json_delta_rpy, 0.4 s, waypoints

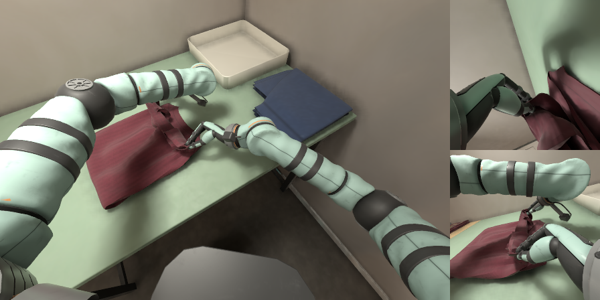R 441 165 61, -45 76 -47, 86 51 0, 0, tips 11 34 105, 18 40 105, 3 42 105. L 609 339 62, -47 75 -47, -82 -57 -9, 0, tips 11 -29 105, 18 -41 105, 4 -42 107. Base. Camera 181 14 477, 52 11 -85, 15 -99 -3

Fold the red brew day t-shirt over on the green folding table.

{"right": {"position": {"x": 11.5, "y": -15.9, "z": 1.9}, "rotation": {"roll": 4.8, "pitch": 3.2, "yaw": 0.2}, "grip": 0.01, "thumb": {"thumb_x": 6.1, "thumb_y": 34.2, "thumb_z": -19.3}, "index": {"index_x": -3.9, "index_y": -21.9, "index_z": -12.4}, "middle": {"middle_x": 1.9, "middle_y": -10.6, "middle_z": -6.5}}, "left": {"position": {"x": 16.9, "y": -10.2, "z": 1.5}, "rotation": {"roll": 3.9, "pitch": 2.2, "yaw": 0.3}, "thumb": {"thumb_x": 6.0, "thumb_y": -37.0, "thumb_z": -18.8}, "index": {"index_x": -2.6, "index_y": 21.3, "index_z": -12.0}, "middle": {"middle_x": 0.8, "middle_y": 15.0, "middle_z": -8.8}}, "base": {"forward": 0.1, "left": -0.1, "turn_left": 0.0}}
